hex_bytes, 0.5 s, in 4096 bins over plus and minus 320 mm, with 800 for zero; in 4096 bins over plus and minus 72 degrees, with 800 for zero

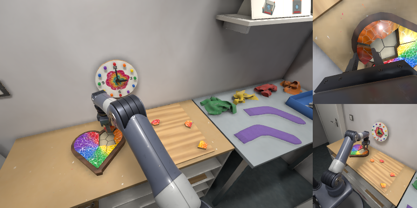R -282 646 573, 0 100 0, 17 0 -99, 41. Base. Camera 709, 0 63 78, 100 0 0

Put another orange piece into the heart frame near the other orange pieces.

808800802800800800B86800800800
